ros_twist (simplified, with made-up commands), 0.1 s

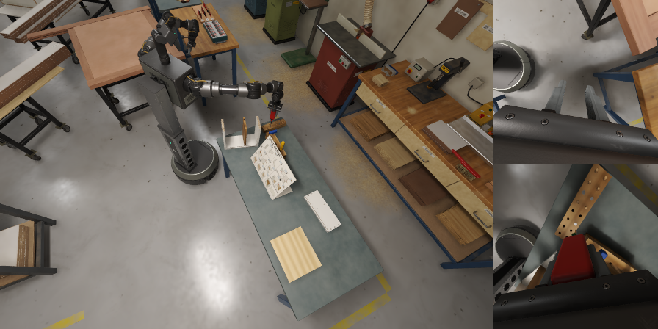R 484 -666 235, -1 1 -100, 29 -96 -1, 42. L 590 408 295, -17 30 -94, 87 50 0, 35. Base. Camera -659 -1178 1575, 40 26 -88, 60 -80 4

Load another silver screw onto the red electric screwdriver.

right_twist: {linear: {x: -0.009, y: 0.006, z: -0.020}, angular: {x: 0.00, y: 0.00, z: 0.00}}
right_gripper: {position: 0.032}
left_twist: {linear: {x: 0.000, y: 0.000, z: 0.000}, angular: {x: 0.00, y: 0.00, z: 0.00}}
left_gripper: {position: 0.035}
cmd_vel: {linear: {x: 0.000, y: 0.000}, angular: {z: 0.00}}
